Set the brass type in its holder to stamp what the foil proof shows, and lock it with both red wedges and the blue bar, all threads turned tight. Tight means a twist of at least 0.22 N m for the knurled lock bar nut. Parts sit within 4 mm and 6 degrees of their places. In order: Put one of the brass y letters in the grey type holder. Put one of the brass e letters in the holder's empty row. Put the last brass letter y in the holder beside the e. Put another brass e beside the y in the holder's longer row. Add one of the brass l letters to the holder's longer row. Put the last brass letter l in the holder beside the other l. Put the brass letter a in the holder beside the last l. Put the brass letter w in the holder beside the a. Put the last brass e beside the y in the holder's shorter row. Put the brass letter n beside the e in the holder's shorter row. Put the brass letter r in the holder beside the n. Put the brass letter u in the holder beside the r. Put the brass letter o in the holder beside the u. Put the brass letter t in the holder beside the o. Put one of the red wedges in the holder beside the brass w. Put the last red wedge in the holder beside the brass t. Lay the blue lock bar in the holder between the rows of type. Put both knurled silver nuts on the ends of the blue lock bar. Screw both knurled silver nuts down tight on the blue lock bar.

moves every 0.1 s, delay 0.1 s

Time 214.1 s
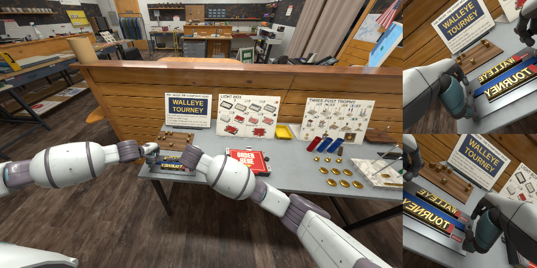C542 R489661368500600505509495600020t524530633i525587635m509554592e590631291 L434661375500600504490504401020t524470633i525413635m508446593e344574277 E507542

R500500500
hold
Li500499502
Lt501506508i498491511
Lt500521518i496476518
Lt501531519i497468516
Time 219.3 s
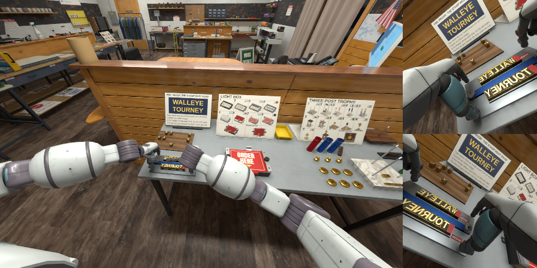C542 R489661368500600505509495600056t522504653i521608654m509554592e590631291 L434661375500600504490504401055t521493654i521390655m508446593e344574277 E507542

Rt500504500 Lt500501500i500501500
Rt500504500 Lt500495500i500506500m500500498
Lt500501500i500501500m500499500
Lt500501500i500501500m500500501
Rt500499500i500499500 Li500501500m500500501
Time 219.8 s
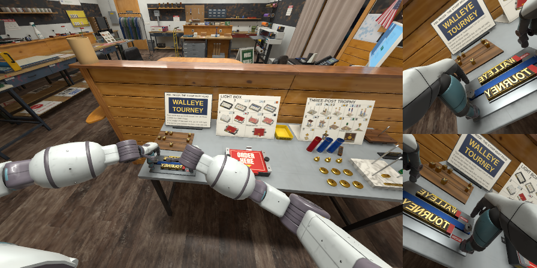C542 R489661368500600505509495600052t522508653i521607654m509554593e590631291 L434661375500600504490504401050t521491654i521395655m508446592e344574277 E507542

Rt500503500i500495500 Lt500497500i500505500
Rt500506500i500492500 Lt500493500i500508500
Rt500510500i500490500 Lt500490500i500510500
Rt500511500i501489500 Lt500491499i501511500
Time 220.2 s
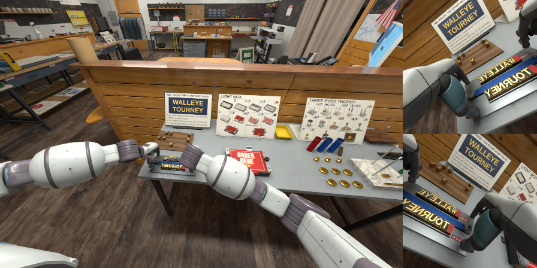C542 R489661368500600505509495600045t522512654i521601654m509554593e590631291 L434661375500600504490504401045t521488654i521400655m508446593e344574277 E507542

Rt500510500i501489500 Lt500491499i501511500
Rt500510500i501489500 Lt500491500i501511500
Rt500509500i500496500 Lt500490500i500505500
Rt500509500i500496500 Lt500490500i500504500
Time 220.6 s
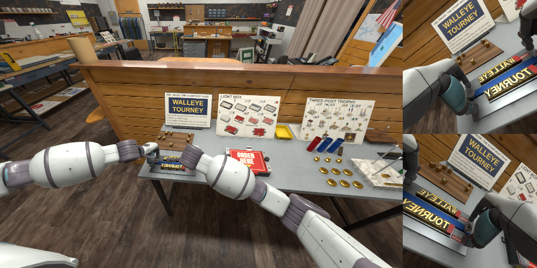C542 R489661368500600505509495600026t522524654i522588655m509554593e590631291 L434661375500600504490504401028t521477653i523413655m508446593e344574277 E507542

Rt500500499m500500499 Lt500501500i500503500
Rt500499500i500501500 Lt500497499i501508499m500500498
Rt500502500i500498500 Lt500499500i500501500m500500501
Rt500504500i500497500 Lt500495500m500500501
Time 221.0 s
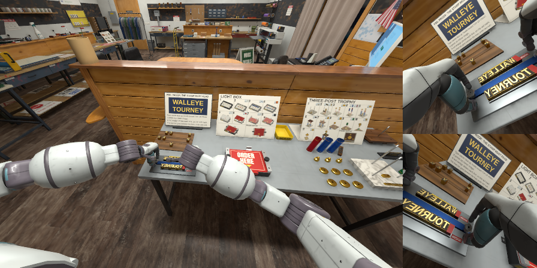C542 R489661368500600505509495600022t521527653i522586655m509554592e590631291 L434661375500600504490504401020t521472653i523419654m508446592e344574277 E507542

Rt500501500i500501500m500500501 Lt500500501i500498500m500500501
Rt500502500i500499500 Lt501495499i501505499m500500498
R496501501498500500500t500506499i501495499m500500499 L496501501498499500500t500498500i500499500m500499500
R491501501496500500500t500501500i500501500m499500500 L491501502496499500500m500500501
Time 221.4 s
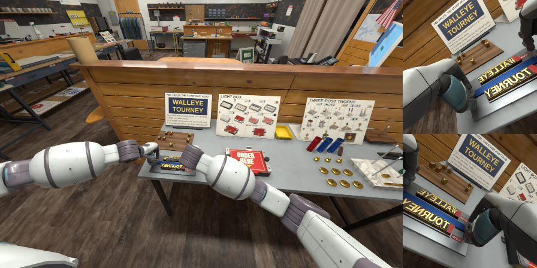C542 R489662368500600504509496600018t522531653i523585655m509554593e590631291 L434661375500600504490504401016t522468653i523419654m508446592e344574277 E507542

R488501493496500500500t500501500i500499500 L488501494496499500500m500500501
R489501482t500498500i500502500e494503499 L489500482
R499500480t500499500 L499500480
R512499490i500499500 L512499489
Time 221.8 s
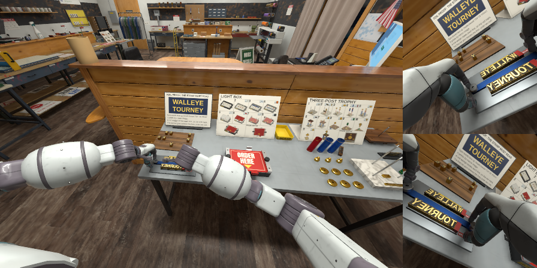C542 R485662364500600500509500600018t522532653i523588655m508554593e587631291 L430661370500600500491500400018t522468653i522413655m509446593e342571275 E507542

R521500495i500492499 L522500495i501506499
R526501496i499487499 L528500495i502510499
R522501508i500483498 L524500508i502515498
R511499528i500483498e500491511 L515499527i503518498e514511522
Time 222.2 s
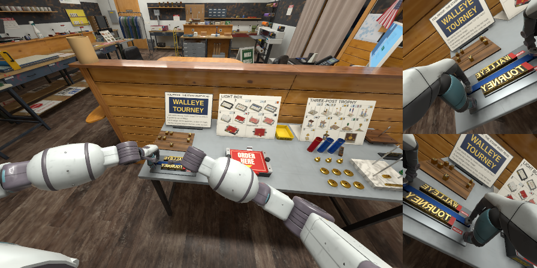C542 R492662362500600500508500600020t521532653i522591656m508554593e593631288 L437661369500600500492500400021t522468653i522407656m509446593e344574275 E507542

R496497532 L497498531
R484499519i499502500 L484501518i500499500
R478502505i499505501 L478503505i499496501
R477500502 L475501503i499495501
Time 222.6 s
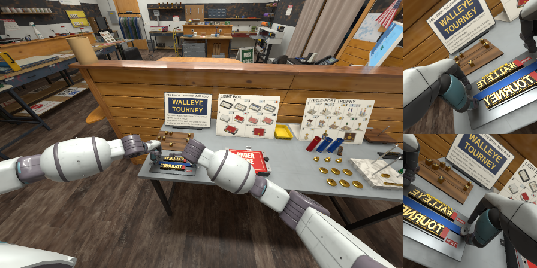C542 R490662372500600500508500600018t514528653i523580654m508554593e590629292 L435661378501600499491499400020t528473654i524420654m509446593e346576281 E507542

R480501489t511507500 L479500491t492492499
R488501471t512511500e499508491 L488501473t492490498
R502502469t505507500i500501500e510507488 L503502469t497495499
R515500482t500501500e516502491 L515499482t501500500
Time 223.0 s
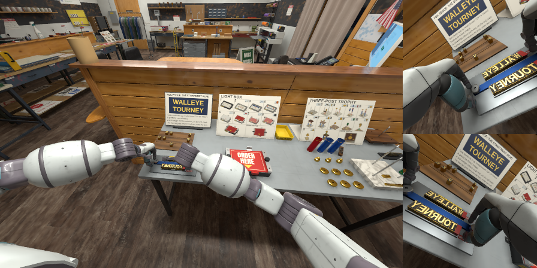C542 R485662364500600500508500600015t524533653i523583655m508554593e587631292 L430661371501600500491500400015t520467653i523416655m509446593e343572275 E507542

R523500494t498499500 L523498494
R529501497t497498500i499493499 L528500496i501508499
R526501509i498487498 L525500508i502513498
R514500527i499484497 L515499526t500501500i502517498e514510522
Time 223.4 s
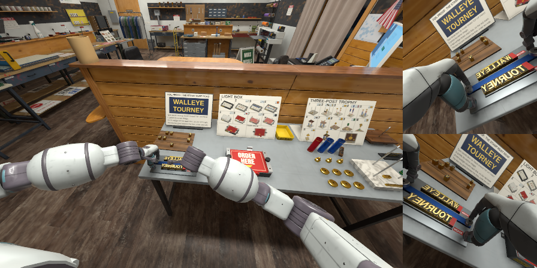C542 R492662362500600501508499600020t522533653i523592656m508554593e593631288 L437661369501600500492500400021t521467653i521406656m509446593e344574275 E507542

R497498531i500493498 L498498531
R484500518i500501500 L484501518i500500501
R477503505 L477503505i500497501
R476501502t506503500e481500509 L474501503t495496499i500496500
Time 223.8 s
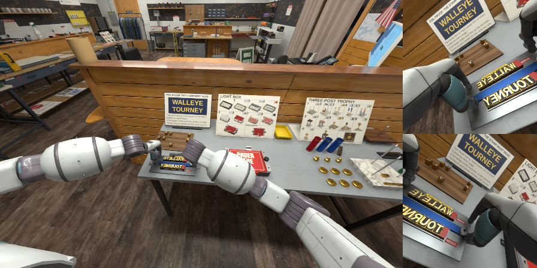C542 R490662372500600500508500600019t514529653i523582654m508554593e590629292 L435661378501600499491499400020t528472654i523419655m509446593e346576282 E507542

R480500489t511506500i500502500e488503503 L479500491t492493499
R489501472t512511499e499508491 L489501472t492490498
R503503469t505507499e509509486 L503503469t498496499
R515500482t500501500e515503489 L515499483t501500500
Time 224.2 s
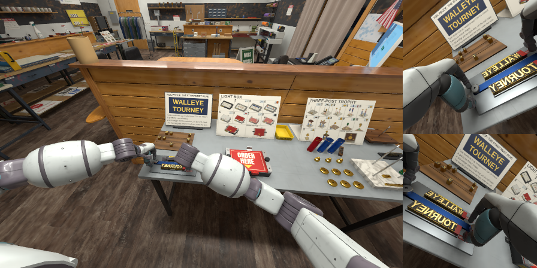C542 R485662364500600500508500600015t524533653i523584654m508554593e587631292 L430662371501600500491500400016t520467653i523416655m509446593e343572275 E507542

R523499494t497499500i499498500e518498493 L523499494i500503500
R528500498i499492499 L528499495i501508499
R525501510i498486498 L524500508i502514499
R513500527i499484498 L515499527i502517498
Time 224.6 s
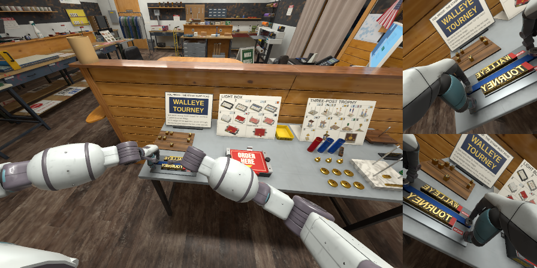C542 R492662363500600500508500600019t522533653i523592656m508554593e593631288 L437661369501600500492500400021t521467653i521406656m509446593e344574275 E507542

R497498530i499493499 L497498531
R484500518i500501500 L484501517i500500499
R477501505e482499509 L477503505500500500500i500497500
R477500503t506502501e481499510 L475502503i499496501
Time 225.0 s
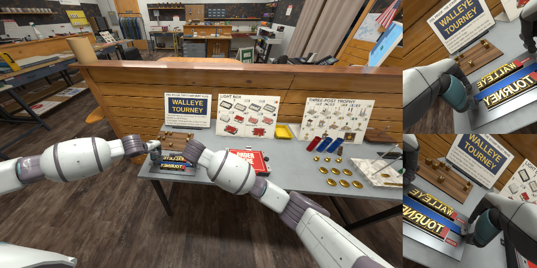C542 R490662372500600500508500600018t513529653i523581654m508554593e590629292 L436661378501600499491499400019t528471654i523420654m509446593e346576281 E507542

R481500490t511506501e487503502 L479502491t492494499
R489502471t512510500e498509490 L487502473t491490498
R501502469t507508499i500501500e509508486 L502502469t497495499
R514500482t500501499e515503490 L515500481t500499500
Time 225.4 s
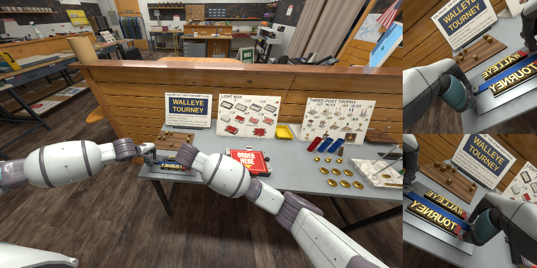C542 R485662364500600500508500600015t523533654i523583654m508554593e587630292 L430662371500600500491500400016t520467653i523416655m509446593e343572275 E507542

R523499495i499498500e518499493 L523498494t502501501
R528501497t497498500i499493499e521498492 L528499496i501508499
R526501509i498487499e514495498 L525500508t501501500i502514498
R514500527i499484498e500492509 L516499526i502517498
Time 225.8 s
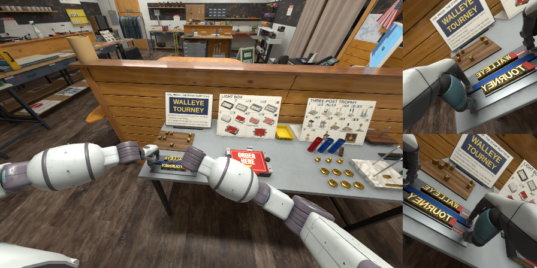C542 R492662362500600501508499600020t522533653i523592656m508554593e593631288 L437661369500600500492500400021t521467654i521406656m509446593e344574275 E507542

R498498531 L498498530
R484501518i500500499 L484501518i500499500
R477502503i500503500 L477503504
R476500498 L474501500e490486489
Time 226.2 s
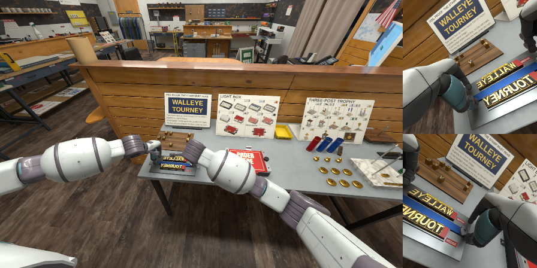C542 R490662372500600500508500600018t514528653i523581654m508554593e590629293 L435661378500600499491499400019t528472654i523419654m509446593e346577281 E507542

R480500499t510506501 L479501501t492494499i500498500
Rt510509500 L489501503t493492499
Rt505507499 L498502501t498497499
Rt500501499 Lt501500500
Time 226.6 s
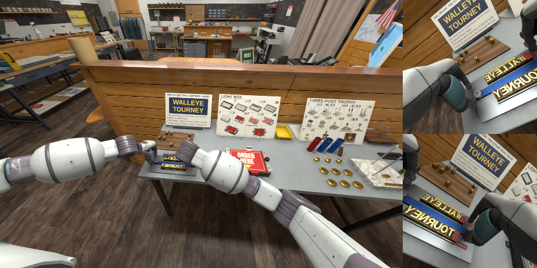C542 R485662372500600500509500600015t523533654i523583654m508554593e585630294 L430661378500600500491500400016t520467653i523417654m509446593e345573278 E507542

Rt497499500
Rt497497500
Rt496498500
L499501499
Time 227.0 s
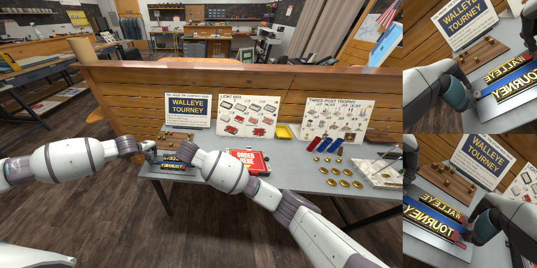C542 R484662372500600500509500600015t523533653i523583654m508554593e585630295 L429661378500600500491500400016t521467653i523416654m509446593e344573279 E507542

hold
hold
hold
hold
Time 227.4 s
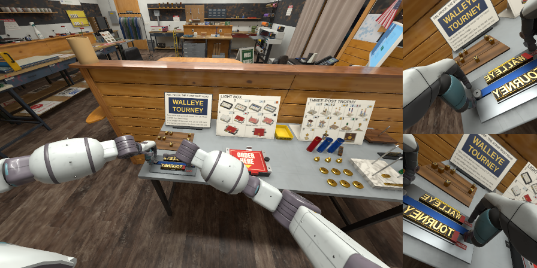C542 R484662372500600500509500600016t521532653i523583654m508554593e585630294 L429661378500600500491500400016t521467653i523416654m509446593e344573278 E507542

R500501483 L500500483
R501501468e509507488 L502500468
R508500472e514504489 L508500472
R516498489t500501500 L516499488
